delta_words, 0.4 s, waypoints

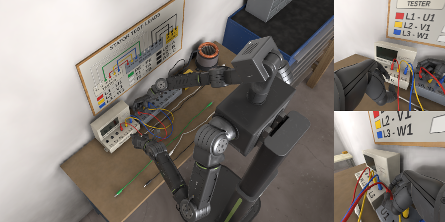R -140 1461 889, -18 69 -70, -97 0 25, 0, tips 17 30 90, 16 48 92, 5 38 53, -8 36 47, -19 35 42. L -121 1426 749, 6 70 72, 100 0 -8, 9, tips 14 -24 91, 14 -54 92, 6 -37 62, -8 -34 55, -18 -32 50. Base. Camera 2383, 0 85 53, 100 -1 0

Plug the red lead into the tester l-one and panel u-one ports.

R right 5 down 2 away 10 tipaway 0 close 1t500513493i502486492m500500500r500499501l500500500 L away 1 tipaway 0t500500500i500500500m500500500r500500499l501500499 B500500500
